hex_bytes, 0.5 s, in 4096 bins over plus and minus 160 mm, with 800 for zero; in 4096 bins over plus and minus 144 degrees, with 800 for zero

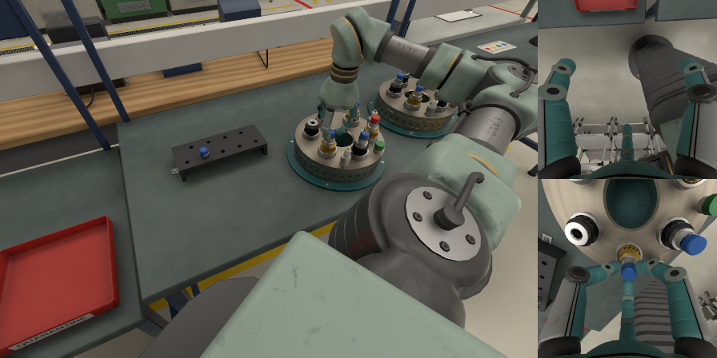R 165 432 549, 0 100 0, 47 0 -88, 24, tips 0 -19 146, 18 11 146, -17 11 146. L -342 216 19, 0 100 0, 60 0 80, 142, tips 0 82 147, 71 -41 147, -71 -41 147. Base. Head -53 49. Camera 580, 0 75 66, 100 0 0

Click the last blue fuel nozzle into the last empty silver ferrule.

53F6714A67FE7FF800B4C8007BD80C8448238007BF81C8007F97F67FF800800800000800800800800800800800800800800800800800800
